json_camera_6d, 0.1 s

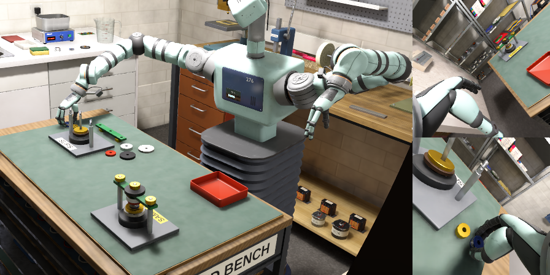R -526 -55 1903, -8 92 39, -74 21 -64, 23, tips 13 21 105, 20 56 105, 5 57 105. L 296 -21 1326, -7 92 40, 64 -26 72, 81, tips 13 10 103, 18 -89 104, 3 -90 105. Camera 767, 7 -92 -40
{"right": {"position": [-0.526, -0.055, 1.903], "rotation": [0.671, 0.339, -0.660, -0.737, 0.205, -0.644], "gripper": 0.023, "thumb": [0.013, 0.021, 0.105], "index": [0.020, 0.056, 0.105], "middle": [0.005, 0.057, 0.105]}, "left": {"position": [0.296, -0.021, 1.326], "rotation": [-0.762, -0.306, 0.571, 0.644, -0.261, 0.719], "gripper": 0.081, "thumb": [0.013, 0.010, 0.103], "index": [0.018, -0.089, 0.104], "middle": [0.003, -0.090, 0.105]}}

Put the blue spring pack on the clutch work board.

{"right": {"position": [-0.526, -0.055, 1.903], "rotation": [0.670, 0.342, -0.660, -0.738, 0.205, -0.643], "gripper": 0.034, "thumb": [0.013, 0.014, 0.105], "index": [0.020, 0.062, 0.105], "middle": [0.005, 0.063, 0.105]}, "left": {"position": [0.296, -0.021, 1.326], "rotation": [-0.762, -0.306, 0.570, 0.644, -0.261, 0.719], "gripper": 0.081, "thumb": [0.013, 0.010, 0.103], "index": [0.018, -0.089, 0.104], "middle": [0.003, -0.090, 0.105]}}
